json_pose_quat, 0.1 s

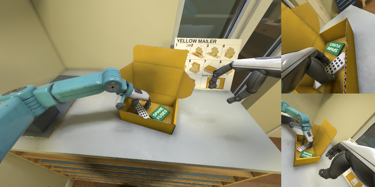R 467 -161 1096, -3 25 -97, 75 65 14, 48, tips 15 15 124, 21 78 125, 4 78 125. L 494 101 899, 0 0 -100, -61 79 0, 34, tips 15 -21 124, 20 -70 125, 4 -70 125. Base. Head 14 43. Camera 170 21 1314, 71 18 -68, 25 -97 0
{"right": {"position": [0.467, -0.161, 1.096], "rotation": [0.066, -0.405, -0.906, -0.107], "gripper": 0.048, "thumb": [0.015, 0.015, 0.124], "index": [0.021, 0.078, 0.125], "middle": [0.004, 0.078, 0.125]}, "left": {"position": [0.494, 0.101, 0.899], "rotation": [0.001, 0.322, -0.947, 0.000], "gripper": 0.034, "thumb": [0.015, -0.021, 0.124], "index": [0.020, -0.070, 0.125], "middle": [0.004, -0.070, 0.125]}, "base": [0.000, 0.000, 0.000], "head": [0.251, 0.748]}

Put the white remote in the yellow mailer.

{"left": {"rotation": [0.001, 0.323, -0.946, 0.000], "gripper": 0.027, "thumb": [0.015, -0.022, 0.124], "index": [0.020, -0.069, 0.125]}}
